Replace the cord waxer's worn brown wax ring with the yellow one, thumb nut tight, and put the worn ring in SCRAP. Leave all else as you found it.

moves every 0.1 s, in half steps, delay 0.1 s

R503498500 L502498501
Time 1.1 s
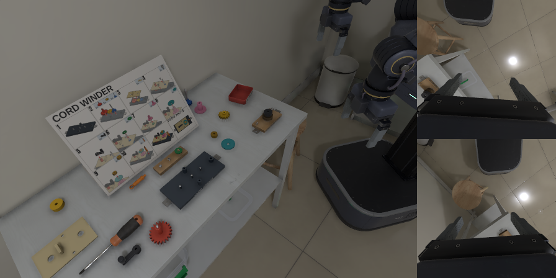C548 R602623470500600500521500402110e655524512 L596637374500600500521500402110e662535370

L500498500501500508500
L496498502503500524500
L494498500504500535500
L493496502506500539500
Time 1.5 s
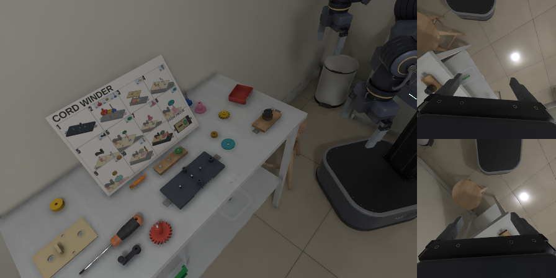C548 R602623470500600500521500402110e655524512 L595637374487599502520504402110e667533368

R502500501 L492496501504500538500
L492496501504500538500
L493496502505500536500
L493494502507500538500
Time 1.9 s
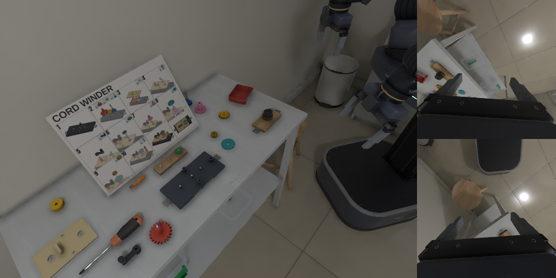C548 R602623470500600500521500402110e654524512 L593636375461592505518513402110e674530366

L493494502506500539500
L493492502504500538500
L493492502504500538500
L493492502505500536500
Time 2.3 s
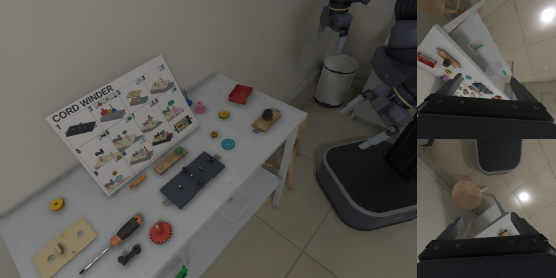C548 R602623470500600500521500402110e654524512 L591635375438578508514521403110e678529364

L496494502505500528500
hold
hold
L502498501499500502500
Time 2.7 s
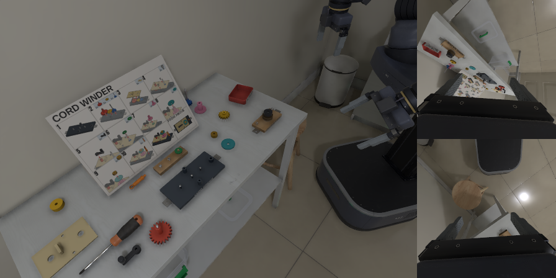C548 R602623470500600500521500402110e654524512 L591634375429570510511524404110e678530362

hold
B500501499
B502504495
B505510486
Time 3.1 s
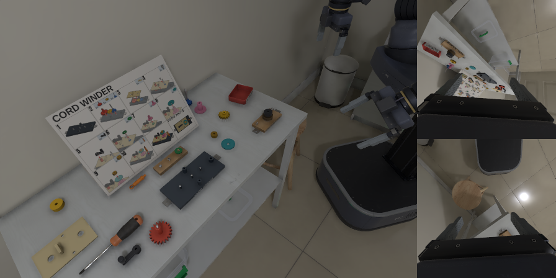C548 R602623470500600500520500402110e655524512 L590634375429569509510524403110e678530362

B509518476
B512525466
B516532457
B519538448
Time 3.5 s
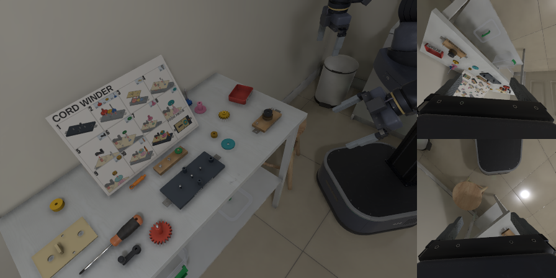C548 R601623470500600500512500401110e657524507 L581634376430569516502524403110e667530355

B522543441
B525548434
B528552429
B531556421
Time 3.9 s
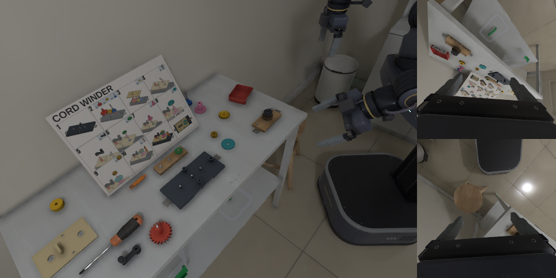C548 R600623469500600500493500400110e662524495 L563634381434569528484524404110e643530344

B532558419
B533561415
B534562414
L501498498 B533561415
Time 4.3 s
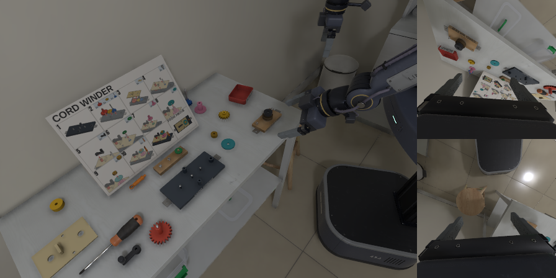C548 R598623468500600500469500405110e665524479 L541634391443569543461524411110e611530337

B533561416
B533559417
B533558418
B530554424
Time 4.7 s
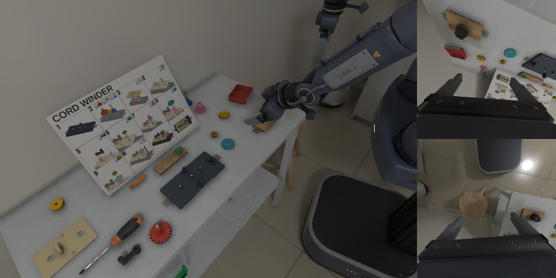C548 R596623468500600500448500415110e663524463 L523634407455569556441524423110e578530338

B527552428
B524547435
B521541444
B519537450
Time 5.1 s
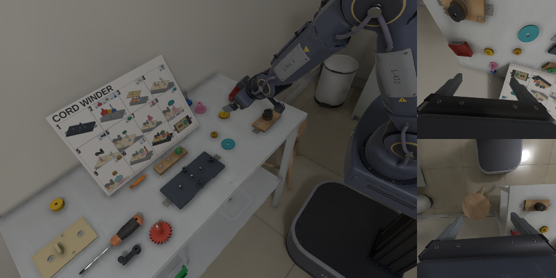C548 R595623468500600500433500426110e660524450 L511634422466569564428524435110e552530344

B515530460
B512523468
B508516478
B504509488
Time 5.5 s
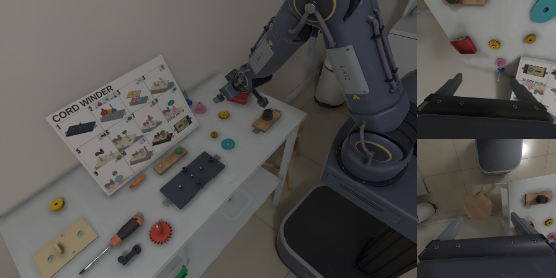C548 R594623469500600500426500433110e657524444 L506634431472569566422524442110e539530349

hold
hold
hold
hold
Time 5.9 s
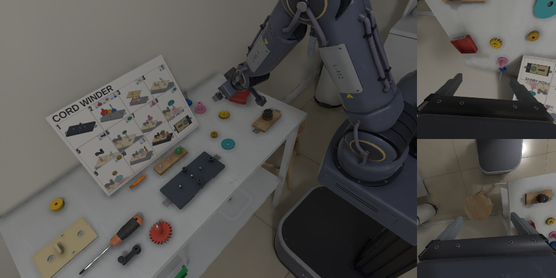C548 R594623469500600500425500433110e657524444 L506634431473569567421524443110e538530349

hold
hold
hold
R488508487500518500495 L498500490494500498500
R470520474500540500484 L493502478487500494500
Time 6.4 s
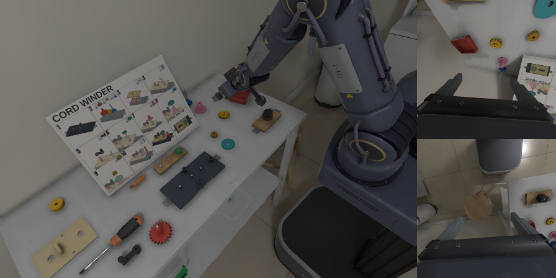C548 R594623469500600500425500434110e656524444 L506634431473570566421524443110e538530349

R450534457500564500500 L486504464477500490500
R437542448500582500474 L483504456468500488500
R428548440500594500500 L481504449465500485500
R426548438502598501484 L482502447465500485500
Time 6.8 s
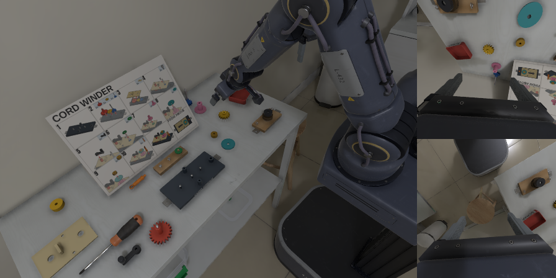C548 R583631460501600500403500477084e641526443 L503635424478582553423518439110e537530343

R428548437502600501500 L483504446465500485500
R429548438502598501490 L483502446465500485500
R428548440500596500500 L482502447465500485500
R428548440499594502494 L482502447465500485500
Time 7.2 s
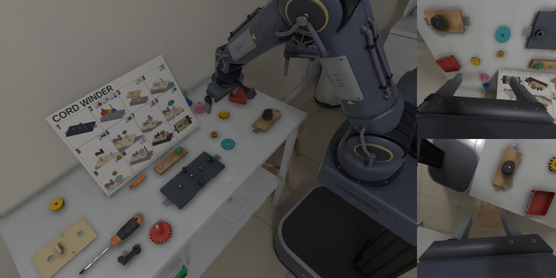C548 R567641447501600500410500544063e621530435 L499636413488594531425511435110e536531342

R432544444500586503500 L484502449465500485500
R438542446502578501496 L485500447466500487500
R443540450502570501500 L489498458472500489500
R447536457499560502500 L492498469480500493500
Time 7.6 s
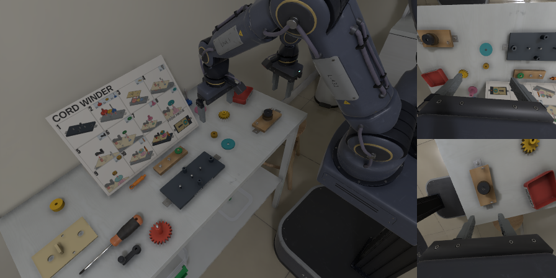C548 R553650436501600500451500587053e606537423 L495637403497600508425503434110e533533346

R455530463499548502500 L498500485487500497500
R465522470500536500500
R482512481502520501500 L503498500
hold
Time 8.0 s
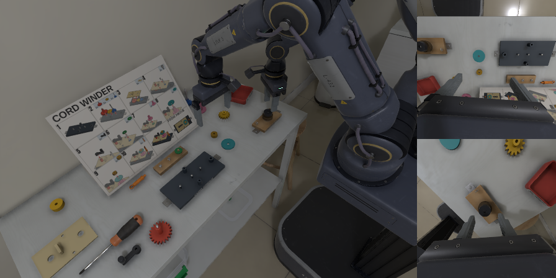C548 R544656429501600500481500598053e598543416 L494637400500600500425500434110e532534347

hold
R503498500499500502500
R503498500
hold
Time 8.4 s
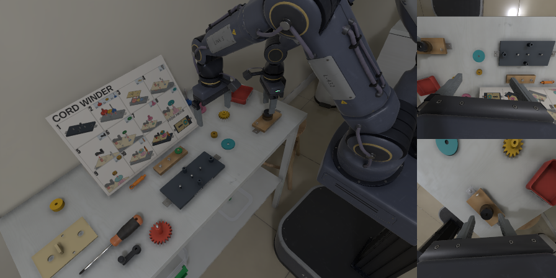C548 R544657428500600500482500598053e598543416 L494637400500600500425500434110e532534347

R504498501 L506496500
R506496500
hold
hold
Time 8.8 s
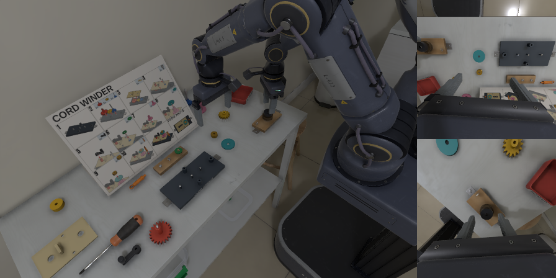C548 R544656428500600500482500598053e599542416 L494636400500600500425500434110e533534347

hold
R502516501500500500495
R502534501500500500491
R502542501
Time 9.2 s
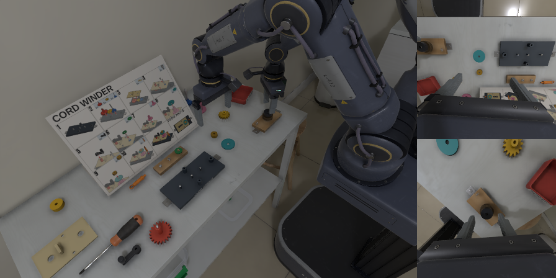C548 R544658428500600500482500598053e597544416 L494636400500600500425500434110e533534347

R502538501
R502524501
hold
hold
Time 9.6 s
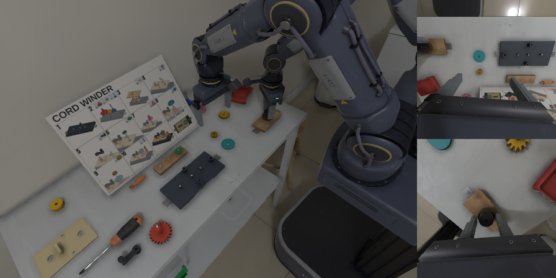C548 R544665429500600500482500598044e594547417 L494636400500600500425500434110e533534347

R503498500500500500460
R503498500500500500460
R503498500500500500460
hold
R503498500502500501469
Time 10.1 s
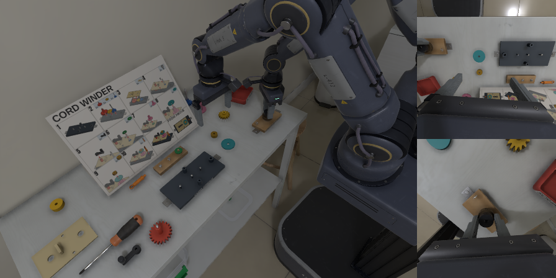C548 R544665428500600500482500598031e594547417 L494636400500600500425500434110e533534347

hold
hold
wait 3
R503498500500464500500e502502523
R503498500500426500500
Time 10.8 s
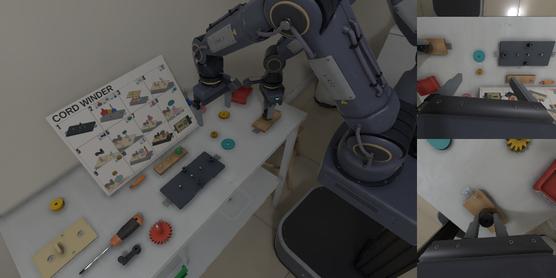C548 R544665428500600500481500598030e595547418 L494636400500600500425500434110e533534347

R503498500500396500500
R503498500500386500500
R503498500500382500500
R503498500500384500500
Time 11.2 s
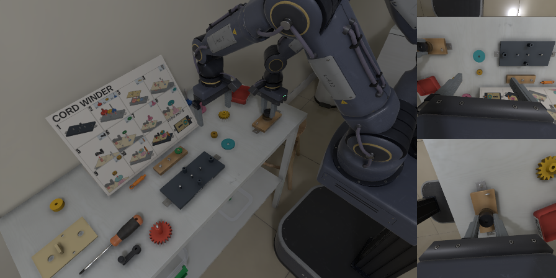C548 R544665428500600500420500560030e596547427 L494636400500600500425500434110e533534347

R503498500500382500500e508512555
R503498500500384500500
R503498500500384500500
R503498500498384499500
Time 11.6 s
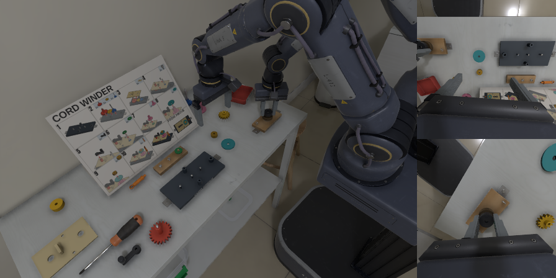C548 R544665428500600500402500481030e598550437 L494636400500600500425500434110e533534347

R503498500498384499500
R503498500500384500500
R503498500500380500500
R503498500500382500500
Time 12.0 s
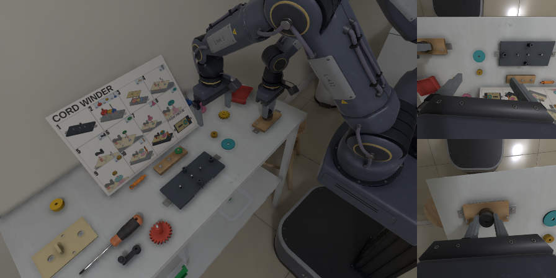C548 R544665428500600500447500415030e600553445 L494636400500600500425500434110e533534347

R503498500500380500500e507528543
R503498500500380500500
R503498500500382500500
R503498500500384500500
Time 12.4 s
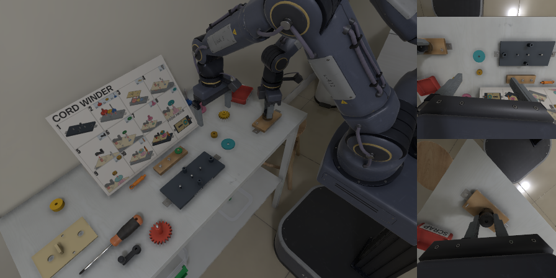C548 R544665428500600500529500404030e601558453 L494636400500600500425500434110e533534347

R503498500500384500500
R503498500500380500500
R503498500500380500500e505532531
R503498500500382500500
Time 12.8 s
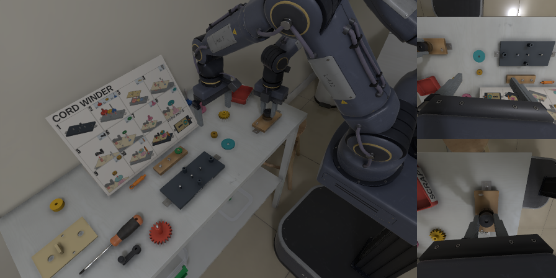C548 R544665428500600500590500457030e602563459 L494636400500600500425500434110e533534347

R503498500500384500500
R503498500500380500500
R503498500500382500500
R503498500500380500500e504530522
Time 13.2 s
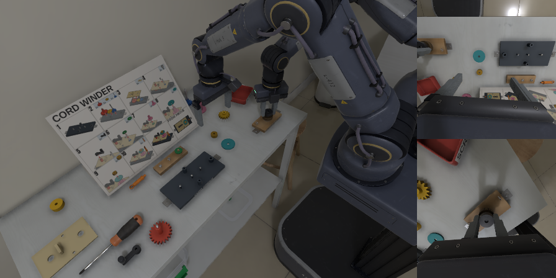C548 R544665428500600500593500537030e603568463 L494636400500600500425500434110e533534347

R503498500500382500500
R503498500500382500500
R503498500500380500500
R503498500500384500500e502528515
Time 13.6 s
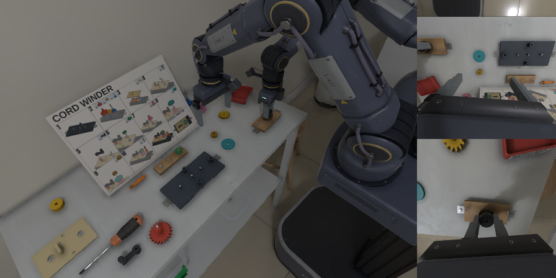C548 R544665428500600500535500594030e604573466 L494636400500600500425500434110e533534347

R503498500500398500500
R503498500500418500510
R503498500500452500500
R503498500500480500500
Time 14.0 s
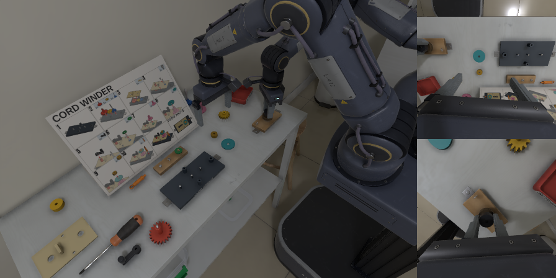C548 R544665428500600500470500595030e605576468 L494636400500600500425500434110e533534347

hold
hold
hold
hold
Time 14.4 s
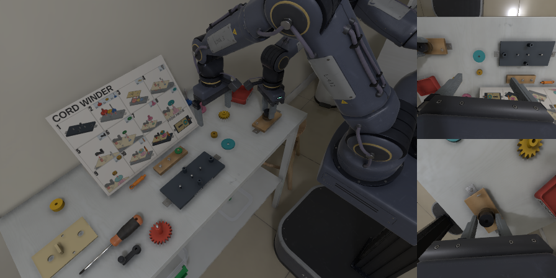C548 R544665428500600500467500594040e605576469 L494636400500600500425500434110e533534347

hold
R503500500500538500500
R503500500500576500500e498488493
R503498500500602500500
R503498500500612500500e496482489
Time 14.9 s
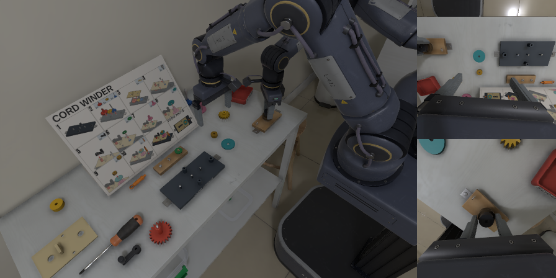C548 R544665428500600500509500600040e604574467 L494636400500600500425500434110e533534347

R502498501502616501500
R501498498500618500500
R503498500500618500500e495482485
R503498500500618500500
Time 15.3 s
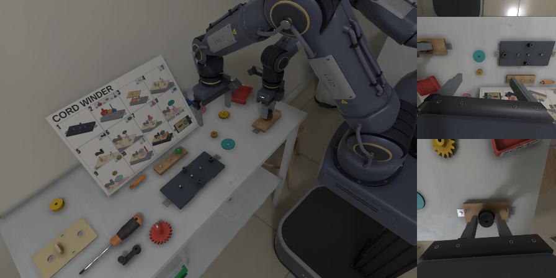C548 R544665429500600500579500561040e604569464 L494636400500600500425500434110e532534347

R503498500500618500500
R502498501500618500500
R503498500500616500500
R503498500500618500500e494480479
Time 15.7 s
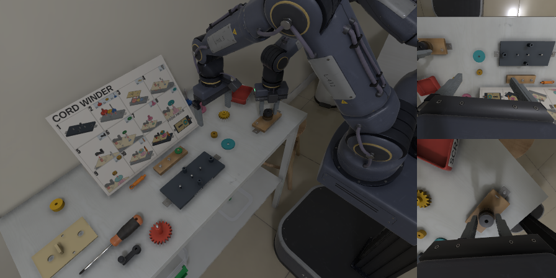C548 R544665429500600500598500482040e603564460 L494636400500600500425500434110e533534347

R503498500500616500500
R503500500500618500500
R503498500500616500500
R501498498500616500500
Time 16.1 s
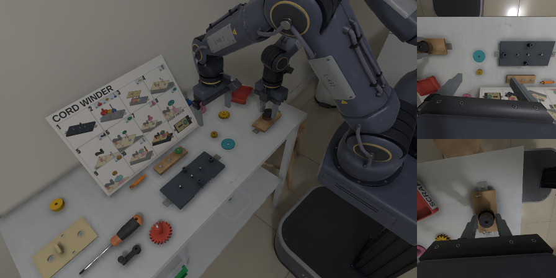C548 R544665428500600500554500416040e602559454 L494636400500600500425500434110e533534347

R503498500500616500500e492482472
R503498500500618500500
R502498501500616500500
R501498498500614500500
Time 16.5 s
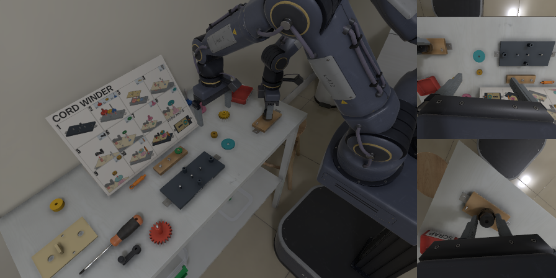C548 R544665429500600500474500404040e600554448 L494636400500600500425500434110e533534347

R501498498500614500500
R503498500500618500500
R502498501500618500500
R503498500500618500500e492488464
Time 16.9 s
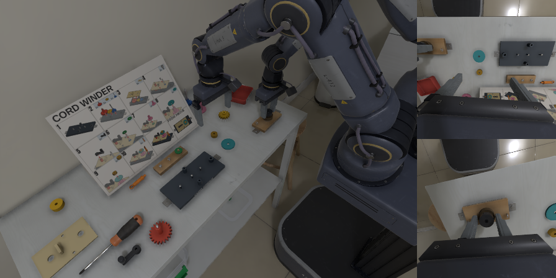C548 R544665429500600500411500454040e599550439 L494636400500600500425500434110e533534347

R503498500500616500500
R503498500500618500500
R503498500502616501500
R503500500500616500500
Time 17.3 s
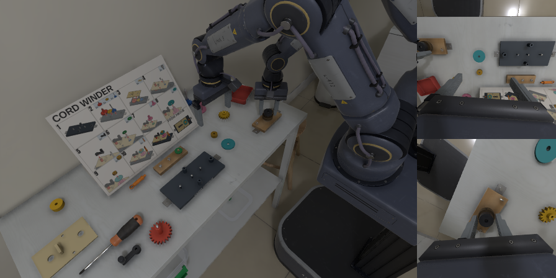C548 R544665429500600500406500534040e597548430 L494636400500600500425500434110e533534347

R503500500500614500500
R502498501500610500500e492498461
R501498498502600501500
R503498500500582500500
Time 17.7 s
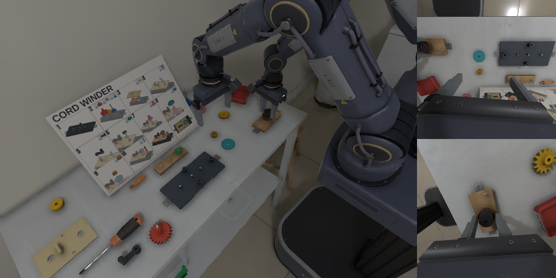C548 R544665429500600500456500590040e595547421 L494636400500600500425500434110e533534347

R504500498500554500500
R503498500500530500500
R503498500
hold
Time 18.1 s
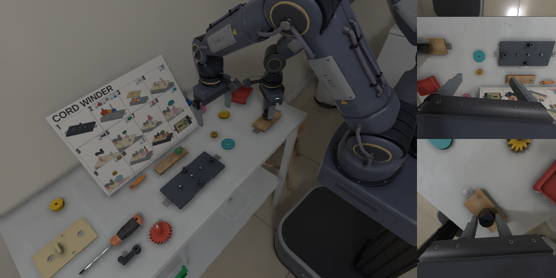C548 R544665428500600500482500598040e595547418 L494636400500600500425500434110e533534347

hold
R503500500500500500460
hold
hold
hold
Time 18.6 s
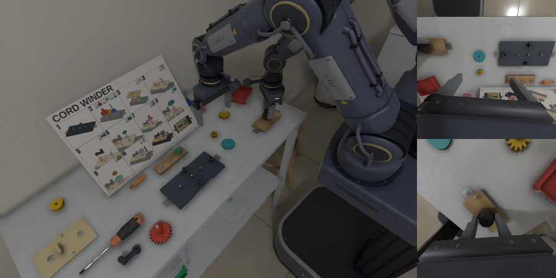C548 R544665428500600500482500598030e595547418 L494636400500600500425500434110e533534347

hold
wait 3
R502498501500464500500
R502498501500424500500
R502498501500398500500
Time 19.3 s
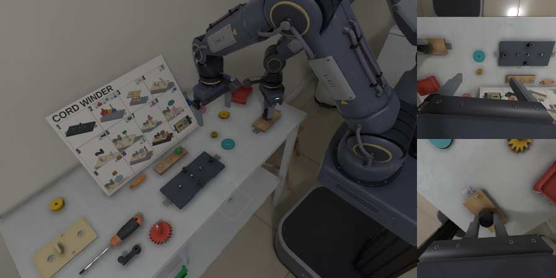C548 R544665428500600500466500594030e595547421 L494636400500600500425500434110e533534347

R503498500500390500500
R503498500500384500500
R503498500500382500500
R503498500499382502500
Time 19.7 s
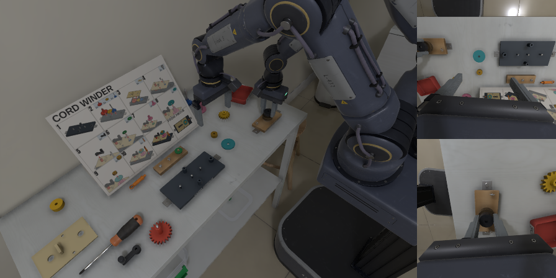C548 R544665428500600500410500543030e597548429 L494636400500600500425500434110e533534347

R503498500499380502500
R503498500500380500500
R503498500500380500500e508518552
R503498500500380500500
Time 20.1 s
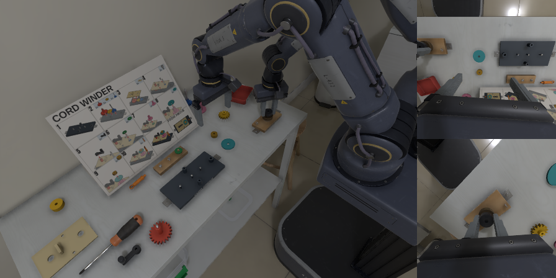C548 R544665428500600500408500461030e598550439 L494636400500600500425500434110e533534347

R503498500500384500500
R503498500498382499500
R503498500498380499500
R503498500500382500500
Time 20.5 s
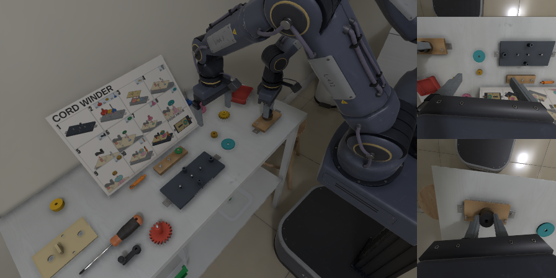C548 R544665428500600500467500405030e600554447 L494636400500600500425500434110e533534347

R503498500500384500500
R503498500500384500500
R503498500500380500500e508530539
R503498500500380500500
